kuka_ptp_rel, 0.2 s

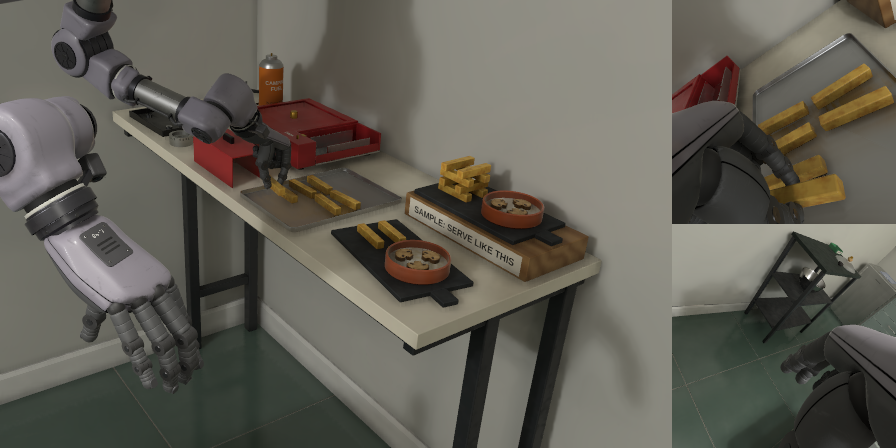R joints 3 27 114 23 -78 11, 490 -382 218, 0 0 -100, 100 0 0, 96, tips 15 -12 123, 26 105 124, 5 106 125, -16 106 122, -40 102 103. L joints -34 8 112 -31 -72 86, 227 403 53, 0 0 -100, -30 -95 0, 2, tips 14 -34 124, 22 -60 126, 5 -44 69, -11 -40 61, -27 -38 56. Torso joints 642. Base. Camera 884 -860 652, -34 83 -44, 92 40 5

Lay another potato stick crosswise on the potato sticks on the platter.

R: PTP_REL {A1 -0.19, A2 -0.04, A3 0.14, A4 -0.05, A5 0.01, A6 0.06}
L: PTP_REL {A1 3.58, A2 1.24, A3 1.29, A4 4.98, A5 5.09, A6 -16.53}
L: GRIP(0.0)
L: SET_thumb({thumb_x 0.6, thumb_y 0.9, thumb_z 0.7})
L: SET_middle({middle_x 0.0, middle_y -0.1, middle_z -2.7})
L: SET_ring({ring_x -0.1, ring_y -1.0, ring_z -1.8})
L: SET_little({little_x 0.0, little_y -1.0, little_z -1.1})
